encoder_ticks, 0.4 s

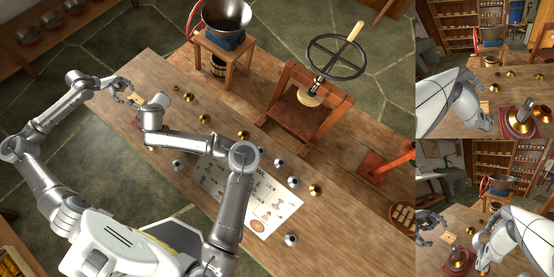R joints 97 17 -76 101 51 -77 128, 589 265 229, 4 49 -87, 99 -12 -2, 31, tips 14 18 125, 17 82 125, 7 49 68, -11 46 60. L joints 22 79 -13 103 93 -55 30, 629 455 132, 0 -50 -86, -100 0 0, 42, tips 12 -11 131, 16 -91 132, 7 -47 80, -11 -43 71. Torso joints 624. Base. Camera 173 -191 1155, 37 18 -91, 43 -90 0
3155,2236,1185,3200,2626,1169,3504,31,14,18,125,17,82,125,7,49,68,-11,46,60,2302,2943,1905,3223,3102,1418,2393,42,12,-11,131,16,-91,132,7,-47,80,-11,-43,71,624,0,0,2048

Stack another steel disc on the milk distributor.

3148,2110,1148,3070,2583,1178,3545,16,16,46,116,20,55,115,7,48,68,-11,46,60,2303,2944,1905,3224,3101,1418,2395,42,12,-11,131,17,-91,132,7,-47,80,-11,-43,71,624,0,0,2048
